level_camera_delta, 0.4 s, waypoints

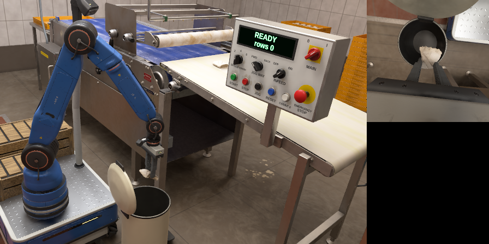R -86 955 1382, -3 100 -3, -60 0 80, 36. Camera 1437, 4 43 90, 100 -8 0

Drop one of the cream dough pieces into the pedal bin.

R502591471501500498499
